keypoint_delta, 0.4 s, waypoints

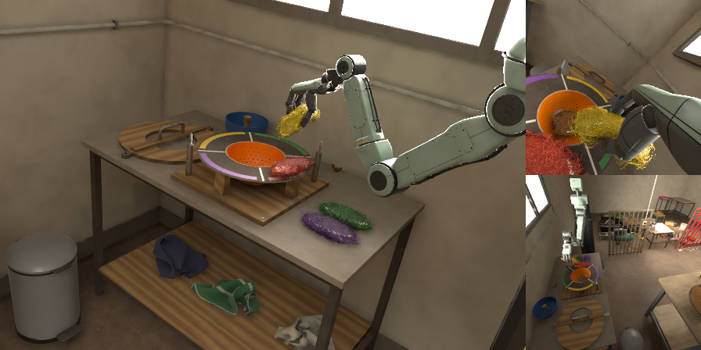R 183 521 1486, -8 99 11, -70 -14 70, 29, tips 19 28 149, 27 75 150, 6 76 150, -16 71 145. Base. Camera 777, 6 45 89, 99 -13 0

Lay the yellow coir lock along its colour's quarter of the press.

R353520548486499518488495505t500501500i500500500m500500500r500501500 B500500500
